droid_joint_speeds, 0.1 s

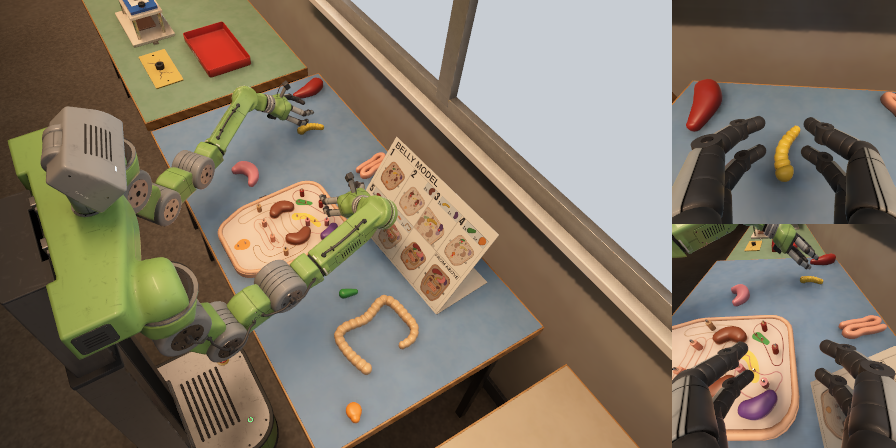R joints -9 25 59 20 88 -110 52, 624 96 139, 1 81 -59, 100 -1 0, 79, tips 18 -47 146, 18 48 147, -18 45 147, -18 -45 147. L joints 37 28 40 35 52 -67 67, 732 537 90, 82 3 -57, 4 -100 0, 42, tips 18 29 147, 18 -29 147, -18 -29 147, -18 29 146. Torso joints 601. Base. Camera 125 -774 1316, 30 53 -79, 87 -49 0

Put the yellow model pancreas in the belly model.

[0.00, 0.02, -0.02, -0.01, 0.00, 0.01, -0.01, 0.38, 0.000, 0.000, 0.000, 0.000, 0.000, 0.000, 0.000, 0.000, 0.000, 0.000, 0.000, 0.000, -0.10, 0.27, -0.47, -0.21, -0.24, 0.57, -0.24, 0.66, 0.000, 0.000, 0.000, 0.000, 0.000, 0.000, 0.000, 0.000, 0.000, 0.000, 0.000, 0.000, 0.001, 0.000, 0.000, 0.00]
